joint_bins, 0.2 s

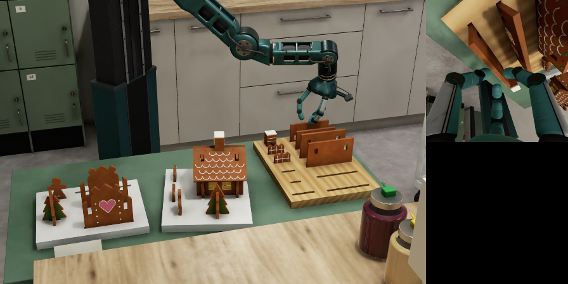R joints -27 40 52 19 -87 133, 489 220 101, -24 -33 -91, -18 -91 37, 26, tips 0 -21 153, 18 11 153, -19 11 152. Torso joints 811. Base. Camera 1236 -1546 1030, -47 74 -47, 84 53 -1

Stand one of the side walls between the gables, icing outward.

129 125 125 128 133 126 29 128 131 128 125 126 128 130 127 128 128 128 128 128
